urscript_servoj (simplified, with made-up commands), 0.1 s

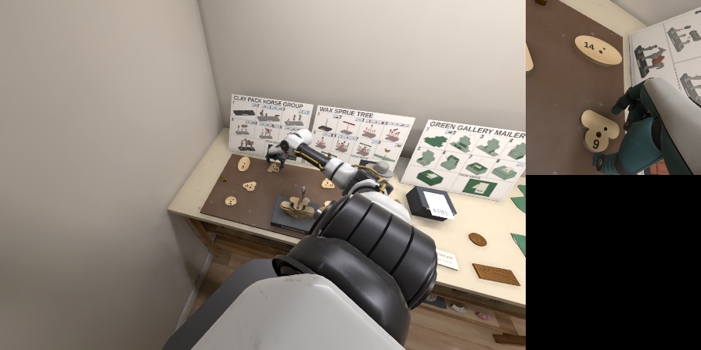R joints 0 55 85 65 -51 -18, 431 -533 52, -1 0 -100, 99 16 -1, 37, tips 15 11 125, 15 82 125, 6 43 73, -10 40 65, -21 39 59. Torso joints 446. Base. Head -45 50. Camera 45 -61 694, 45 -45 -77, -71 -71 0
servoj([-0.0057, 0.9547, 1.4760, 1.1373, -0.8933, -0.3129])
rq_move(157)
set_thumb([0.015, 0.011, 0.125])
set_index([0.015, 0.082, 0.125])
set_middle([0.006, 0.043, 0.073])
set_ring([-0.010, 0.040, 0.065])
set_little([-0.021, 0.039, 0.059])
set_torso([0.446])
set_base([0.000, 0.000, 0.0000])
set_head([-0.7871, 0.8714])

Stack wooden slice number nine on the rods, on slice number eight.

servoj([0.0208, 0.9117, 1.4307, 1.1350, -0.9011, -0.3785])
rq_move(145)
set_thumb([0.015, 0.008, 0.125])
set_index([0.015, 0.085, 0.125])
set_middle([0.006, 0.043, 0.075])
set_ring([-0.010, 0.040, 0.066])
set_little([-0.021, 0.040, 0.060])
set_base([0.000, 0.000, 0.0003])
set_head([-0.7857, 0.8716])
